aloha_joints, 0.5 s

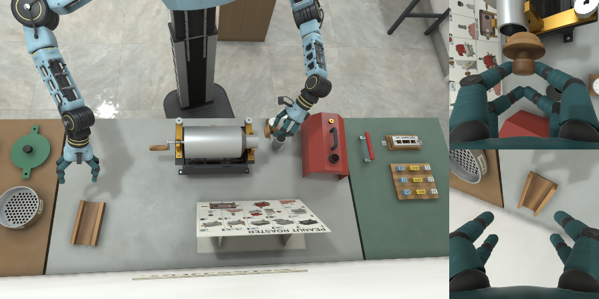R joints 41 79 -71 89 40 -42 -53, 502 -562 1022, 48 -36 -80, 10 93 -36, 79, tips 18 -48 131, 19 47 131, -19 47 131, -19 -47 131. L joints 18 31 -23 87 65 -64 -14, 532 161 1003, 31 -58 -76, -81 26 -53, 21, tips 19 18 130, 19 -19 131, -19 -5 126, -19 5 126. Torso joints 912. Base. Camera 881 -247 2026, -31 17 -93, 30 95 8
[0.310, 0.543, -0.407, 1.521, 1.139, -1.115, -0.245, 0.19, 0.019, 0.018, 0.130, 0.019, -0.019, 0.131, -0.019, -0.005, 0.126, -0.019, 0.005, 0.126, 0.719, 1.382, -1.231, 1.547, 0.698, -0.734, -0.923, 0.70, 0.018, -0.048, 0.131, 0.019, 0.047, 0.131, -0.019, 0.047, 0.131, -0.019, -0.047, 0.131, 0.912, 0.000, 0.000, 0.000]

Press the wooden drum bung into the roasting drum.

[0.486, 0.385, -0.404, 1.075, 1.363, -1.167, -0.545, 0.06, 0.019, -0.009, 0.118, 0.019, 0.023, 0.102, -0.019, 0.018, 0.109, -0.019, -0.018, 0.109, 0.717, 1.386, -1.231, 1.553, 0.696, -0.734, -0.918, 0.70, 0.018, -0.047, 0.131, 0.019, 0.048, 0.131, -0.019, 0.048, 0.131, -0.019, -0.048, 0.131, 0.912, 0.000, 0.000, 0.000]
